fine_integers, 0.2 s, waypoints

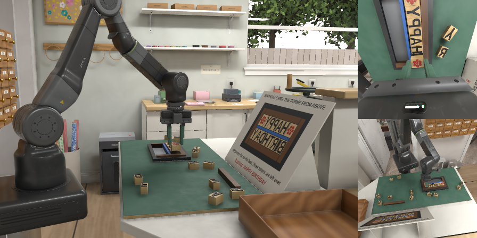R 537 33 74, 0 0 -100, 96 -30 0, 33. Camera -27 -1054 355, 46 87 -16, 88 -47 0
53657,3264,7363,25275,18616,10,3312

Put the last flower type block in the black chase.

53664,3285,6787,25285,18653,-64,2523
